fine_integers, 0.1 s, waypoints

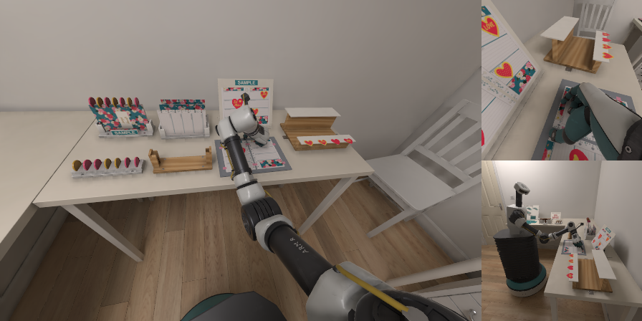R 674 -387 803, 51 -3 -86, -25 -96 -12, 39, tips 15 9 124, 15 82 125, 6 43 74, -10 40 66, -21 39 59. Base. Head -26 34. Camera 177 -40 1262, 60 -36 -71, -43 -90 9
67353,-38731,80253,-29534,4307,-8216,3870,1505,912,12431,1529,8216,12497,643,4349,7445,-970,4043,6572,-2144,3915,5947,0,0,0,-4517,5990

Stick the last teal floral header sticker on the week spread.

66278,-42855,80040,-29505,4317,-8141,4071,1478,868,12478,1430,8400,12573,644,4351,7456,-956,4004,6490,-2145,3911,5941,-13,-22,-4,-4495,5991
